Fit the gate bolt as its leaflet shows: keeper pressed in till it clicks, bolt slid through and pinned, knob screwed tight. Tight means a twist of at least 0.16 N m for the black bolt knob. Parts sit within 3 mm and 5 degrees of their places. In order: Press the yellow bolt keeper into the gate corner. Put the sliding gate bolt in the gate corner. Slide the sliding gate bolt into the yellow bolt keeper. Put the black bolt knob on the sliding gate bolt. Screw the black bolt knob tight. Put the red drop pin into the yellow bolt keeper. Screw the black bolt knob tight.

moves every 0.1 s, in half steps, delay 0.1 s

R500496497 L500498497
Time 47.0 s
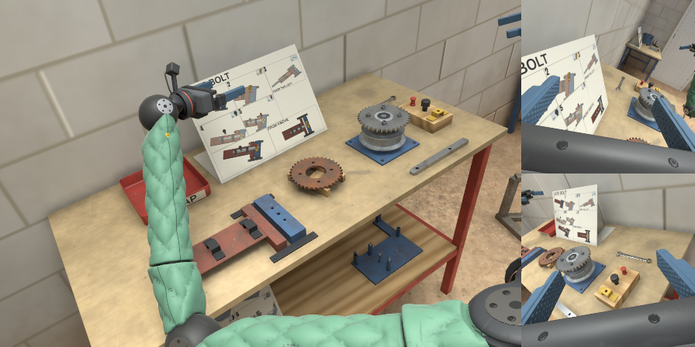C538 R664617541407527524527507596110e742718488 L468615496566514574575490435110e450677352

B498497502
B494490506
B489481512
B483471519
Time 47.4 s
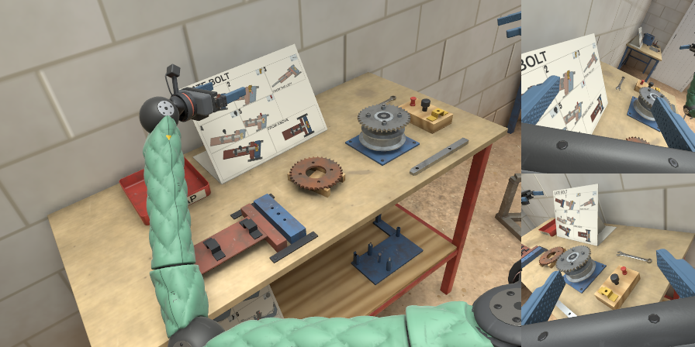C538 R664617541407527523526507596110e743718489 L469616494565514575576489436110e452677350

R506498498 B478462524
B474455528
B471450532
B469444536
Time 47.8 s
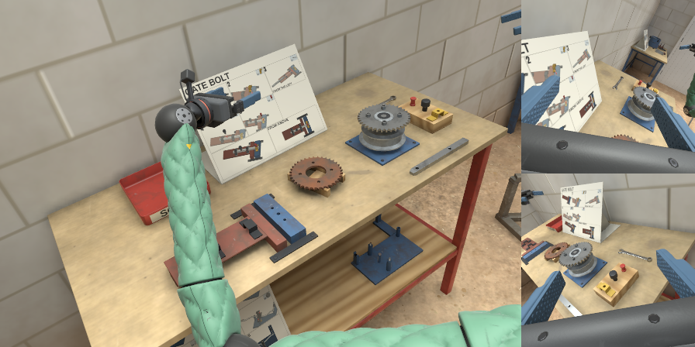C538 R670616545405527514517507598110e753717501 L480615481558514580582490443110e476677336

B468442537
B467443536
B468444535
B469446534
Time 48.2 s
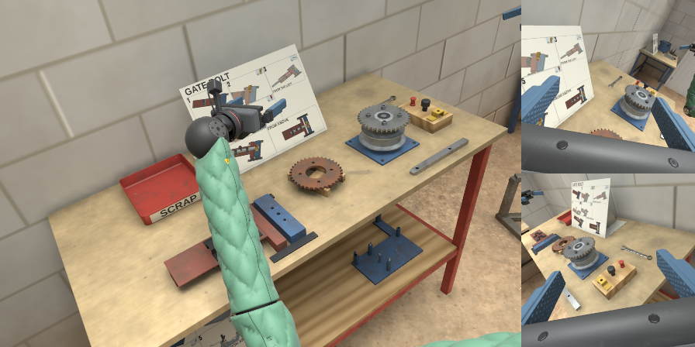C538 R676617551404527505507508599110e761717512 L493615469550514586587490451110e499677325

B472451531
B476458527
B480465522
B486476515
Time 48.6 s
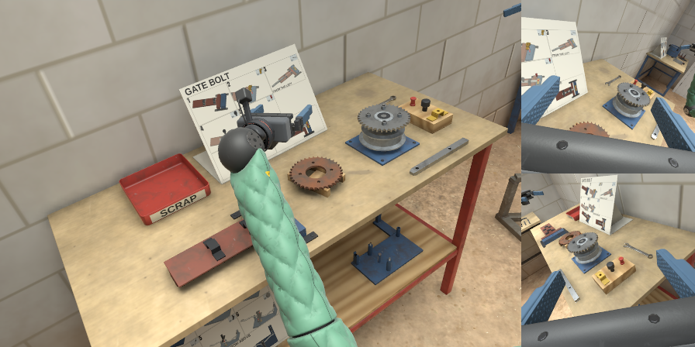C538 R681617557404527496498508600110e770717529 L506615457541514590591490460110e530677314

B491486509
L498498494
hold
hold
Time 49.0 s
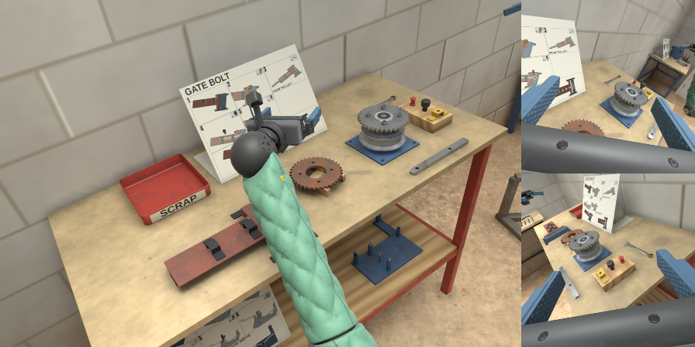C538 R681617557404527494496507600110e771717531 L508615455540514591592490461110e535677312

hold
hold
hold
hold
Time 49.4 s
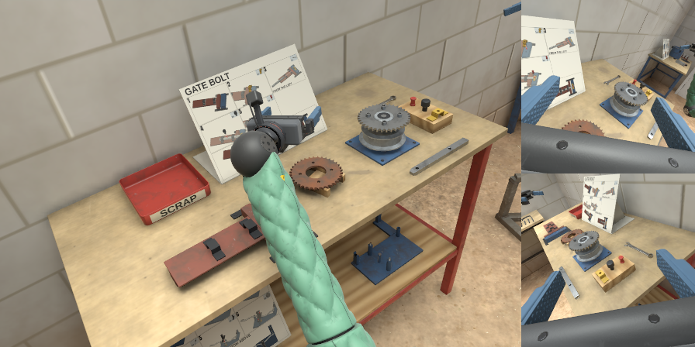C538 R682617558404527494496508600110e771718531 L508615456540514591592490461110e535677312

hold
hold
hold
L517500509497496502500
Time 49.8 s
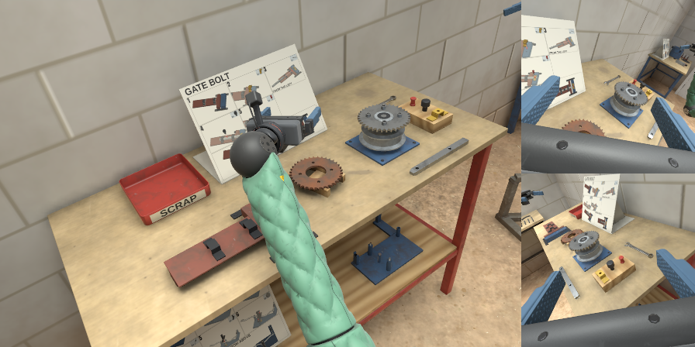C538 R681617558404527494496507600110e771717531 L508615455540514591592490461110e535677312

L537504522492492503489
L560510537489488506500
L574514549488484507483
L591516561483480508500
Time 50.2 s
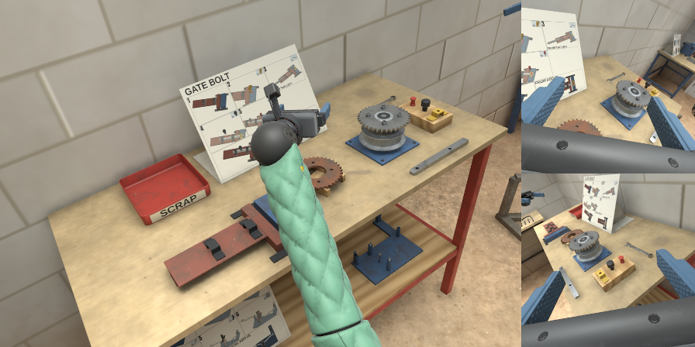C538 R681617558404527494496507600110e771718531 L517617462533521592594490468091e534675312

L599520564481478508493
L603522566479478506500
L602524565479476506493
L602524565479476506500
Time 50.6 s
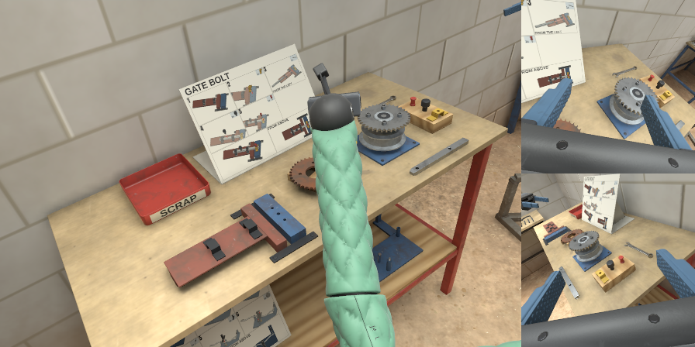C538 R681617558404527494496508600110e771717531 L541623479514537592599492488076e531662318

L603526566478478505493
L602526565477478503500
L605528565477478503494
L604528564478478502500
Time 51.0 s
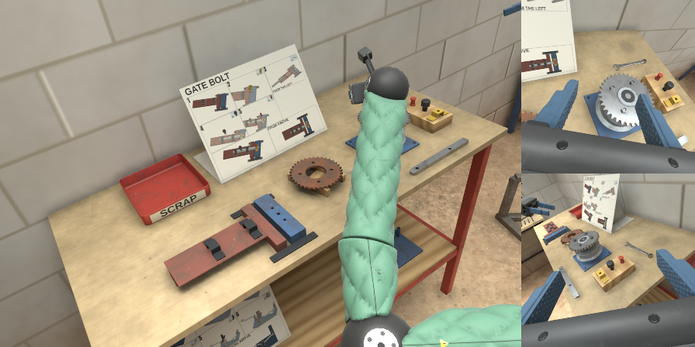C538 R681617558404527494496508600110e771717531 L560629493500551586600494504063e530654332

L602530562478476502493
L602532562477476500500
L604534564479478499493
L602536562479478496500e546470637
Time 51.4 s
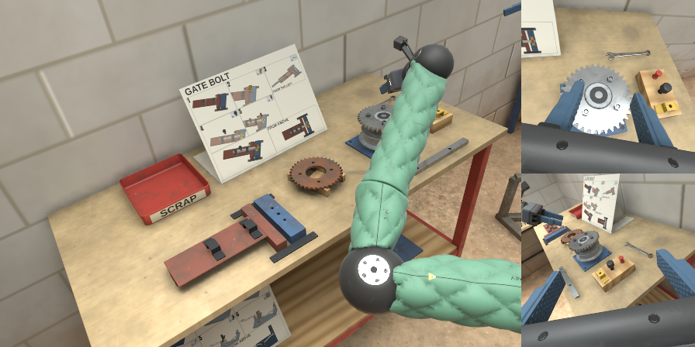C538 R681617558404527494496508600110e771717531 L585637510485566574597496524049e536644366

Re499502496 L601538558479478496500e553468629
L601542558479478496500
L601548558479480496500
L597554556481480495500
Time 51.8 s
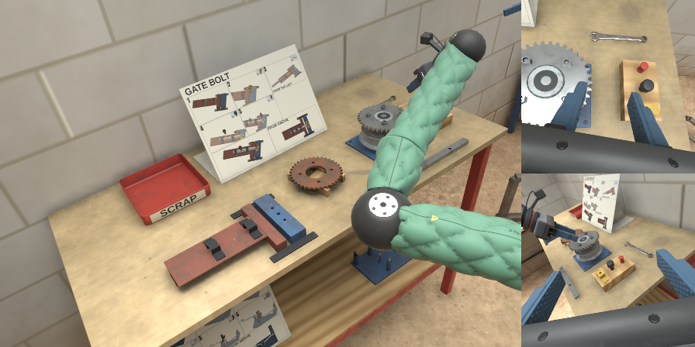C538 R681617558404527494496508600110e771717531 L604646522477575562593497538049e544639386

L592562552483480495500
L575568543486484496500
L555564531489488496500
L531552514
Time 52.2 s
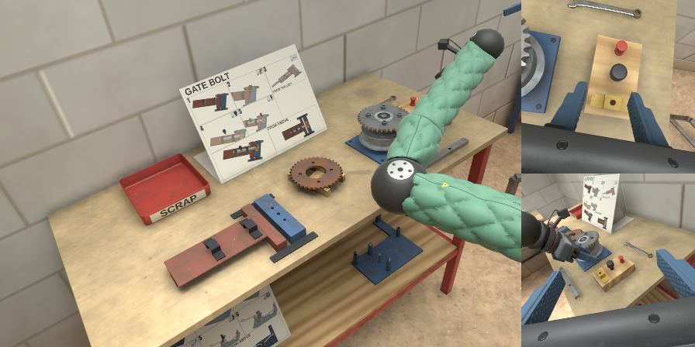C538 R681617558404527494496508600110e771717531 L622660533473583548587500550049e559640409

L515538503497498500500
L504520499
hold
hold
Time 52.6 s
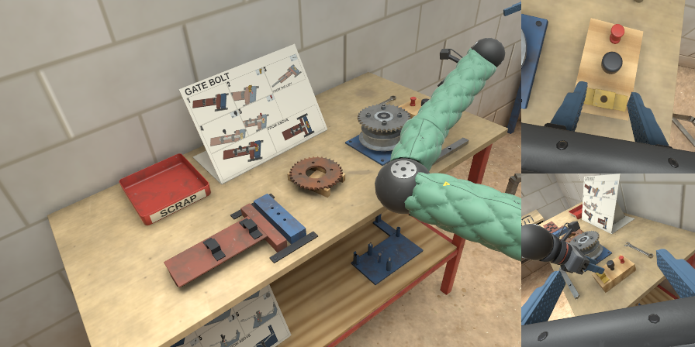C538 R681617557404527495496507600110e771717531 L625668535472584546586500552049e562644413

hold
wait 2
L501494494
hold
L501494494
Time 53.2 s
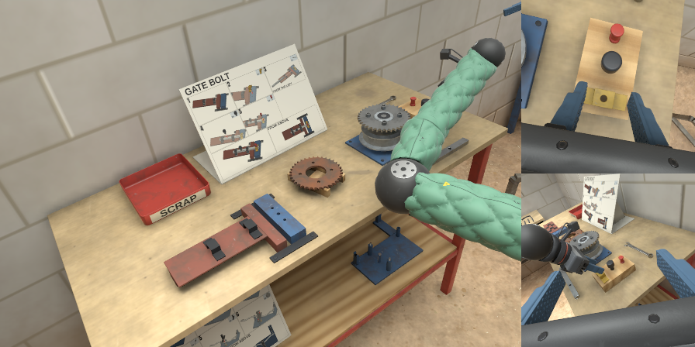C538 R681617558404527494496508600110e771717531 L625667535472584546586500551049e562644413

hold
hold
L499510498
L497526500
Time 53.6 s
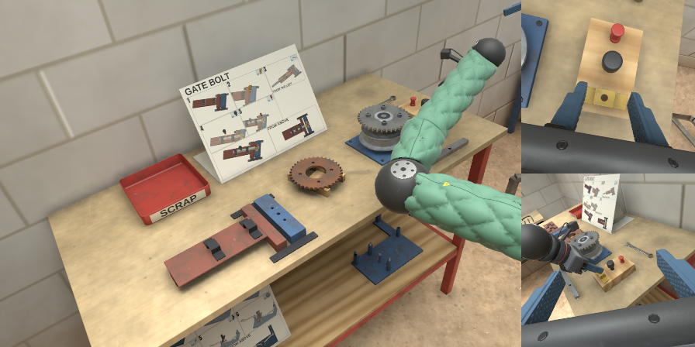C538 R681617558404527494496508600110e771717531 L625667535472584546586500551049e562644413

L497532500
L499532498
L502528499
L500522497
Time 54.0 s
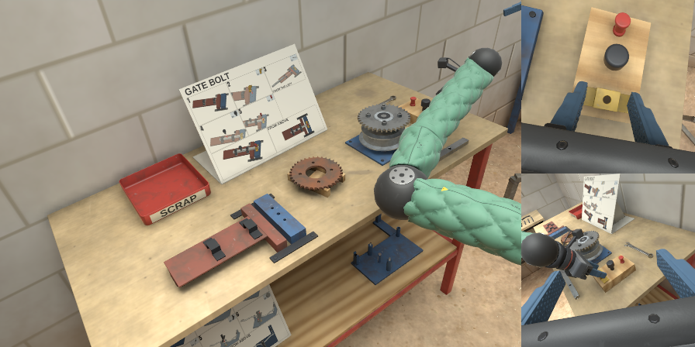C538 R681617558404527494496508600110e771717531 L624675535472584546586500551049e562648412

L500512497
hold
hold
L502496496500500500460
L502496496500500500460
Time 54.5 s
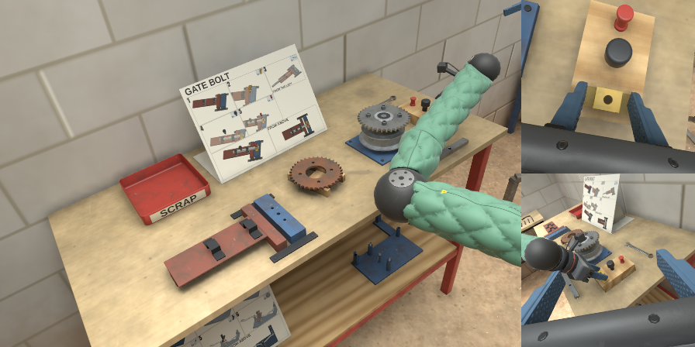C538 R681617558404527494496508600110e771717531 L624678535472584546586500551049e562650412

L500496497500500500460
hold
L500496497502500499471
hold
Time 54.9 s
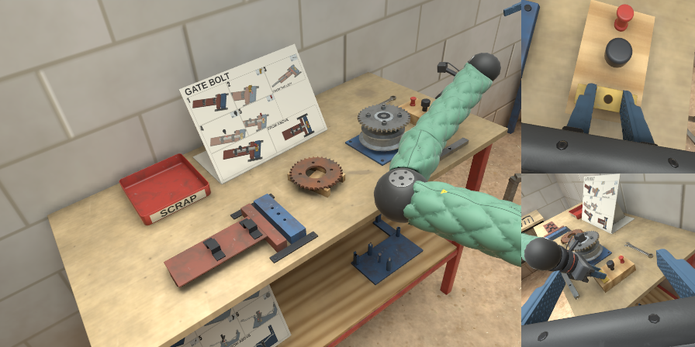C538 R681617558404527494496508600110e771717531 L624678535472584546586500551029e562650412

L500488497
L500474497
L500464497
L500462497
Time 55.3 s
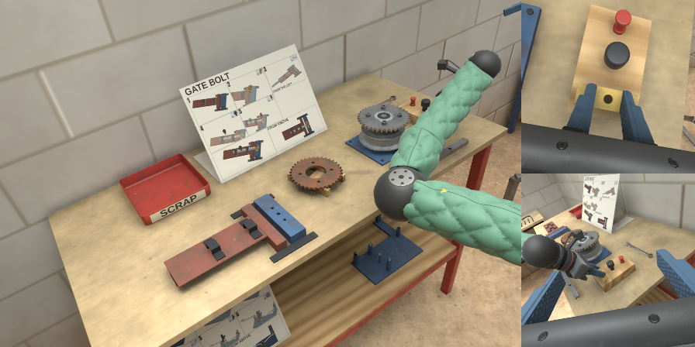C538 R681617558404527494496508600110e771717531 L624674535473584546586499551029e562648412

L500468497
hold
hold
hold
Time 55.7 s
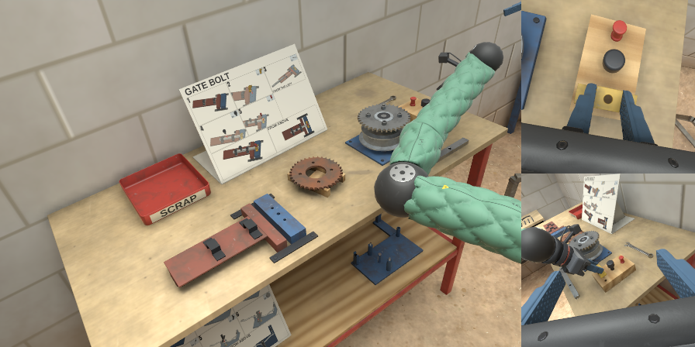C538 R681617558404527494496508600110e771717531 L624670535473584546586499551029e562646412

hold
hold
L503496498
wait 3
L496482482501496502500
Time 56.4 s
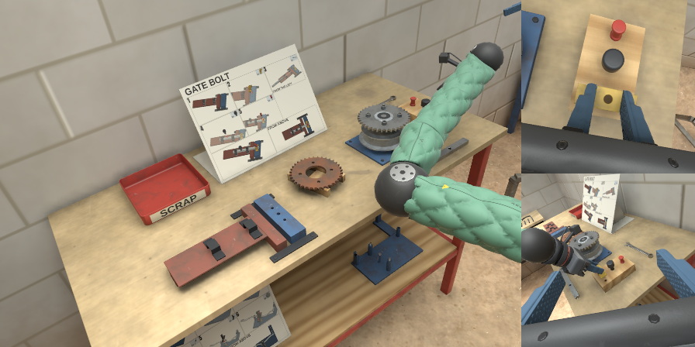C538 R681617558404527494496508600110e771717531 L625670535473584546586499551029e562646413

L492470463501492502500
L485466436500486500500
L477468409499482498500
L466472389500476500500
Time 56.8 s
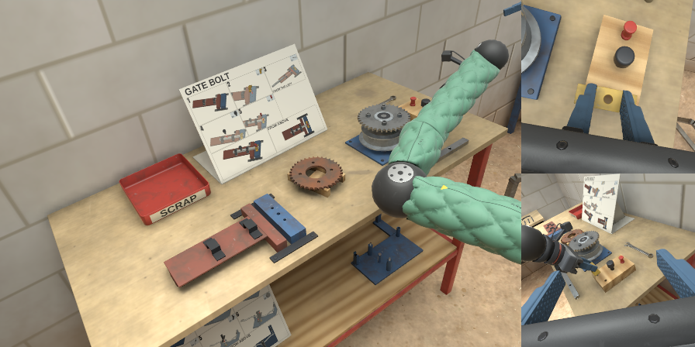C538 R681617558404527494496508600110e771717531 L623666528470584545583500556029e559644409

L457476378498472501500e455450433
L453480376497470500500e450410417
L448480376497468500500e455392408
L441484376499466498500e459408403
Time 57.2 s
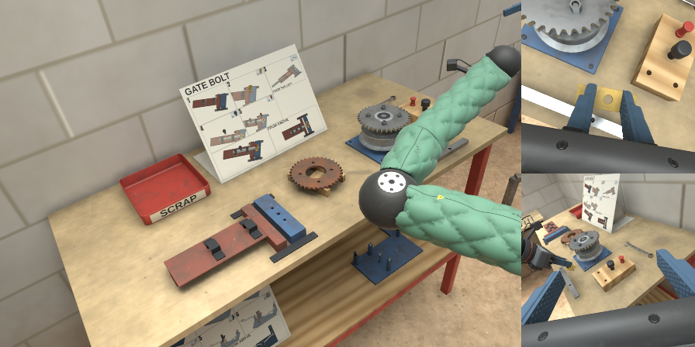C538 R681616558404527494496508600110e771717531 L614661500460584537568499573029e546626388

L432490378499466498500e467416396
L424490384497466500500e471436398
L417490388497462500500e475436395
L410492395497462500500e478450395
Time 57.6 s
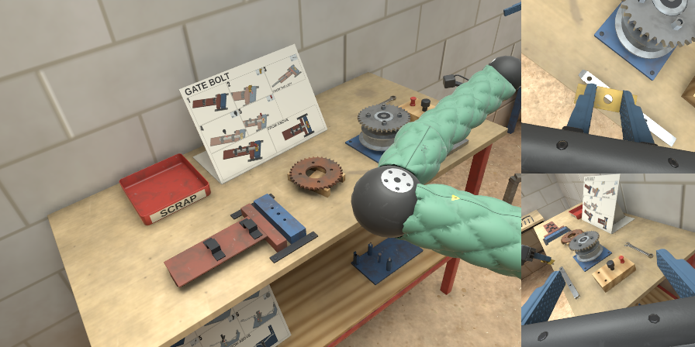C538 R681617557404527494496507600110e771717531 L601659477453584528551499586029e541614369

L402492401500462500500e480472396
L395498412500462500500e488468400
L388498420498462501500e492476409
L387498431498462501500e488504420
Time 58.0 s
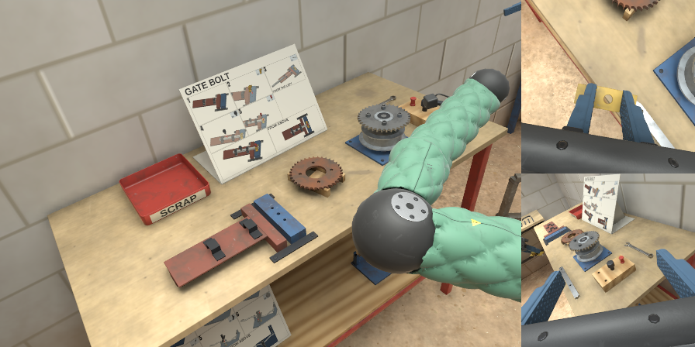C538 R681617557404527494496507600110e771717531 L577659454447584512521499598029e537603340

L379502440500462500500e488520430
L372504451500462500500e491520443
L372506461500464500500e493520455
L372508471500464500500e493520472
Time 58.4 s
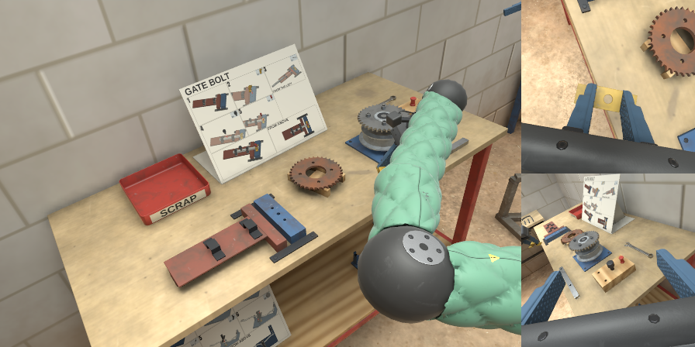C538 R681617558404527494496507600110e771717531 L555659443446584498497500600029e535606328

L376508481500466503500
L372510489500468503500
L372514496501470502500
L372518502501470502500e495520527
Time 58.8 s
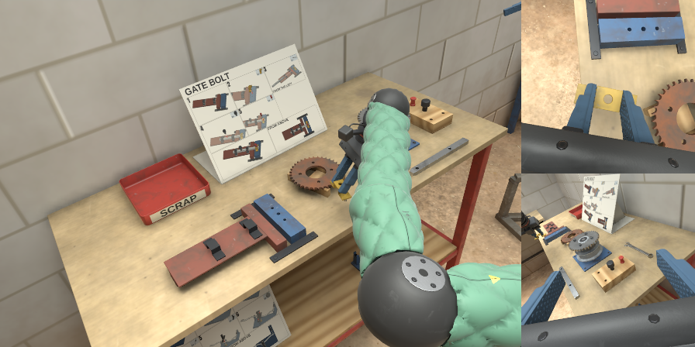C538 R681617558404527494496507600110e771717531 L527662439449584484471500596029e534610322

L378522507501472502500e497518538
L395522512501478502500
L412526511500482503500
L441528509500488503500
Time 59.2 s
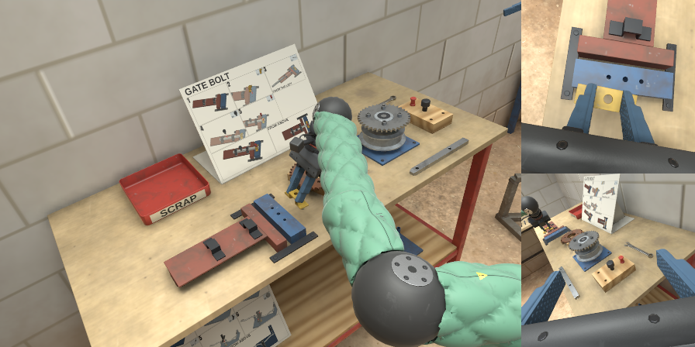C538 R681617558404527494496508600110e771717531 L501667439453585474452500588029e533614327

L468526505501494502500
L487514503
hold
L502498499500500500500
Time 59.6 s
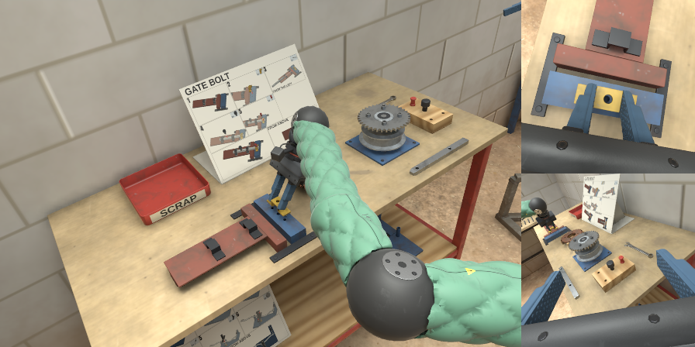C538 R681617558404527494496508600110e771717531 L492673441454584471447500585029e533617331

hold
L502500499
L499508498
L497516500
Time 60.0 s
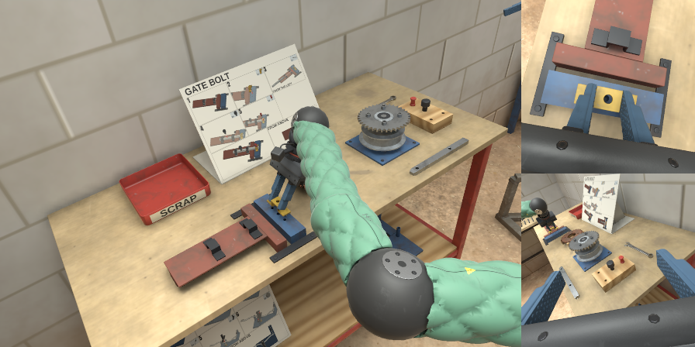C538 R681617558404527494496508600110e771717531 L492673441454584471447500585029e532617331

L499518498
L500516497
L500516497
L500526497
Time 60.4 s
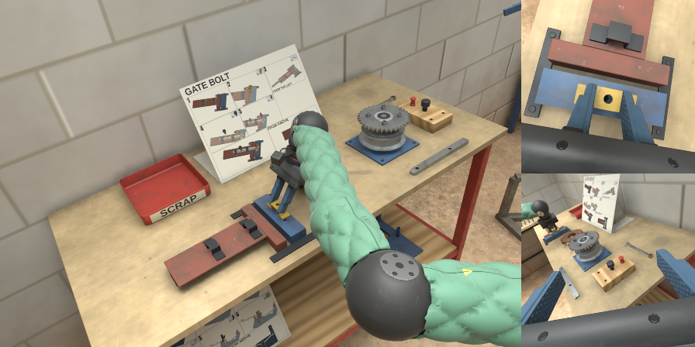C538 R681617558404527494496507600110e771717531 L492676441454584471447500585029e532619332

L499534496
L499540496
L499542496
hold
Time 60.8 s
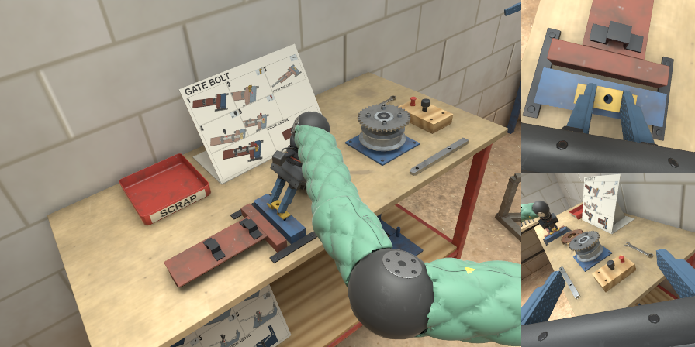C538 R682617557404527494496507600110e771717531 L492676441453583470446500584029e532619332

L499536496
L499528496
L499522496
L499518496
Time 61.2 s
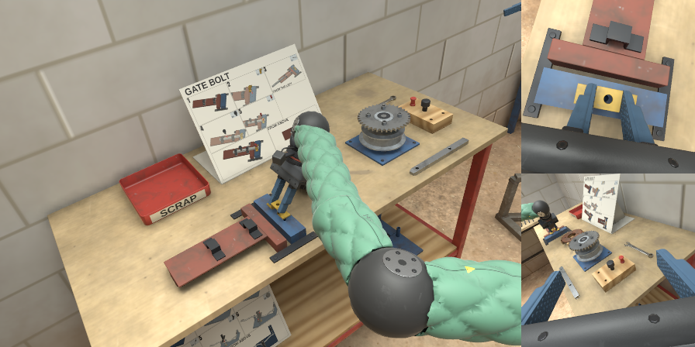C538 R681617558404527494496508600110e771717531 L492676441453583470446500584029e532619333

L499516496
hold
L500520497
L500524497
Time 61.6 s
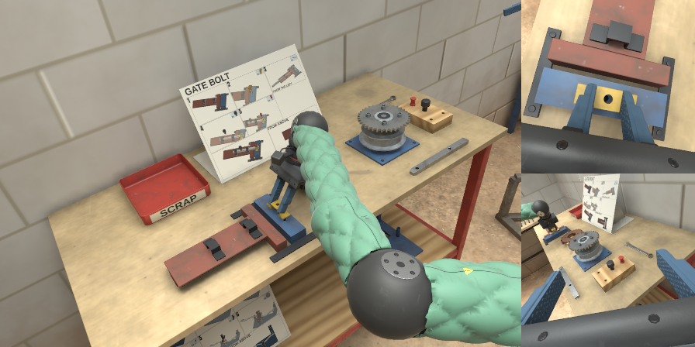C538 R681617558404527495496507600110e771717531 L492676441454584470446500584029e532619332

hold
hold
L499512496e499504506
L499500496
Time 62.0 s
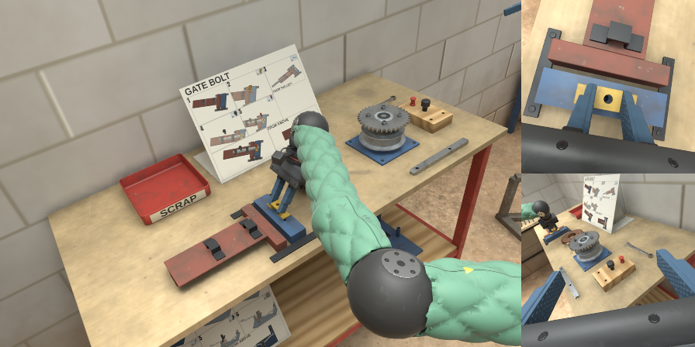C538 R682617557404527494496507600110e771717531 L492676441454583470446501584029e532619333

L502488496
L502476496
L502476496500500500500
hold
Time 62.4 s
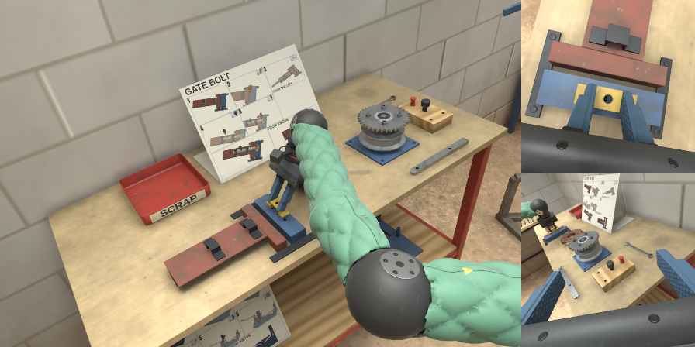C538 R681617558404527495496508600110e771717531 L492674441455584471447500585029e532617331

hold
hold
hold
hold
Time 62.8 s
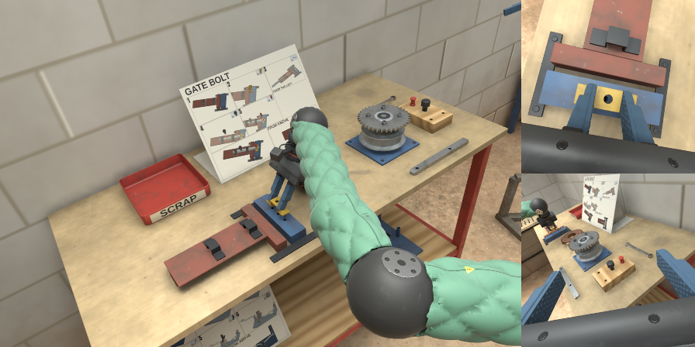C538 R681617558404527494496508600110e771717531 L492674441455584471447500585029e533617331

hold
L500498497
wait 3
L500508497
L499516496
L499518496
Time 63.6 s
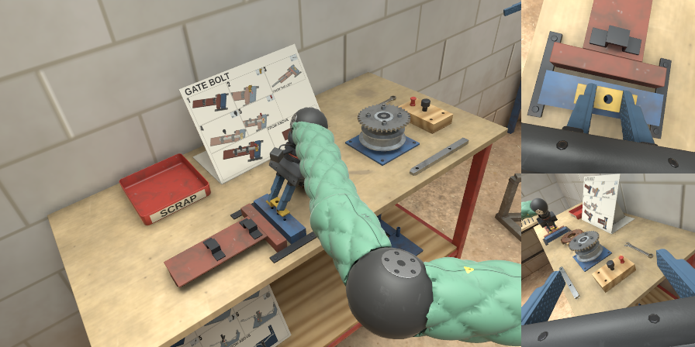C538 R681617558404527494496508600110e771717531 L492674441455584471447500585029e532618331

L500516497
L500516497
L500516497
L500516497
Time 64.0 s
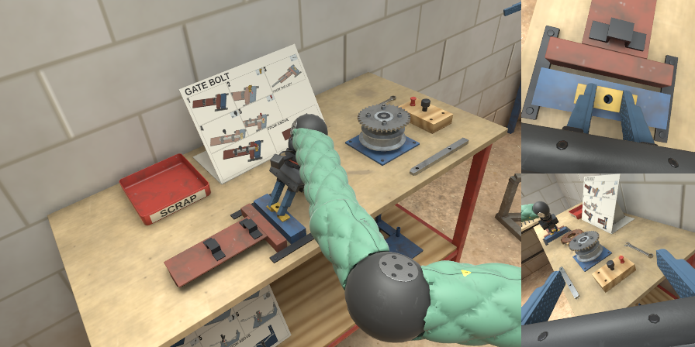C538 R681617558404527494496508600110e771717531 L491679441455584471447500585029e532620331

L500520497
L500522497
L500520497
L500514497
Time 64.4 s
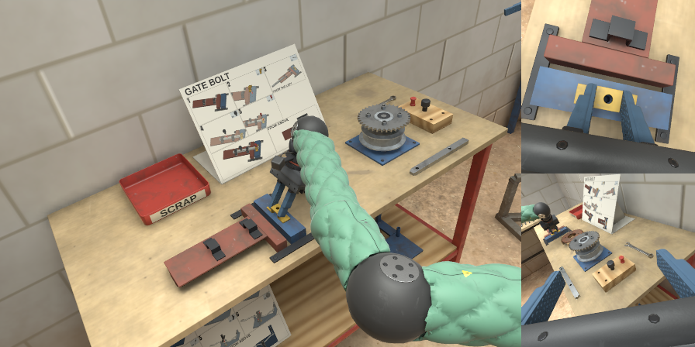C538 R682617557404527494496507600110e771717531 L491679441454584471446500584029e532620332

L500508497
L500500497
L500496497
L500494497
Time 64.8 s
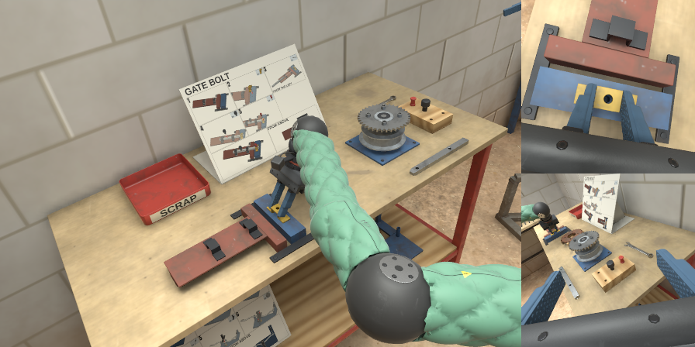C538 R681617558404527494496508600110e771717531 L491679441454584471446500584029e532620332

hold
L500498497
L500502497
hold
L500504497
hold
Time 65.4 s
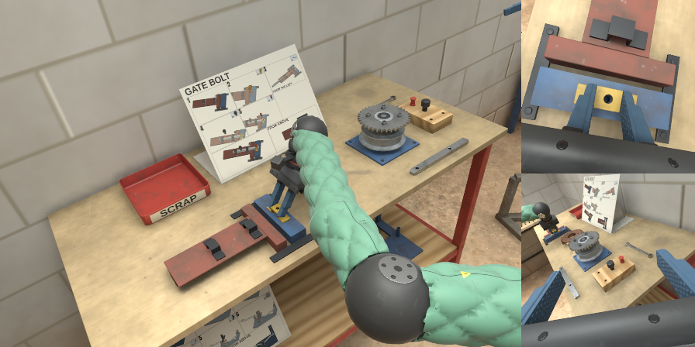C538 R681617558404527494496507600110e771717531 L491679441454584471446500584029e532620331

hold
L500504497502502499519
hold
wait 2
L502494496500500500500
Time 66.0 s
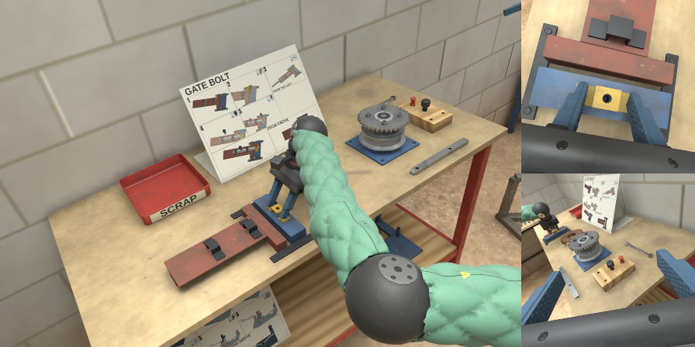C538 R681617558404527494496508600110e771717531 L491679441455584472447500585048e532620331

L501474494
L510452497e505480509
L529440495502500496500e505474506
L561444493503500495500e504478499
